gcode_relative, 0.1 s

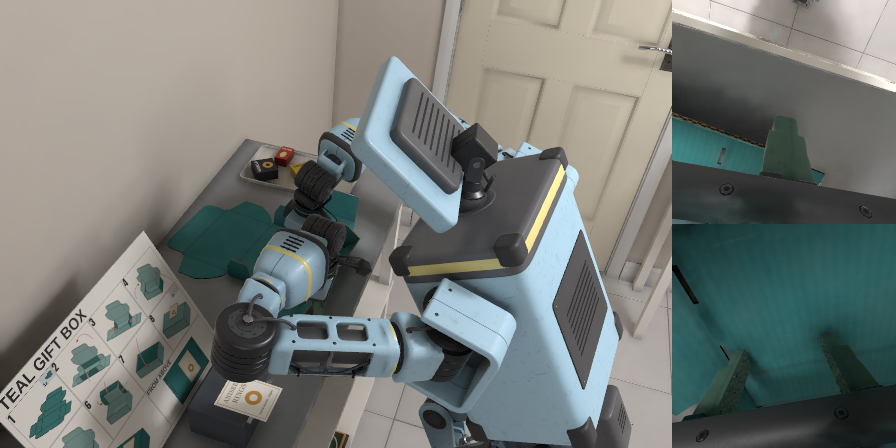R 524 -52 876, 23 1 -97, -3 100 0, 69. L 357 141 908, -1 0 -100, -21 98 0, 0. Base. Camera -81 1048 1975, 32 -70 -63, -89 -45 5

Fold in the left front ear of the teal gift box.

T1 G91 G1 X0.0 Y0.0 Z0.0 A0.0 B0.0 C0.0 S69.5
T2 G91 G1 X12.0 Y-0.1 Z-0.6 A0.0 B-0.1 C1.9 S0.0
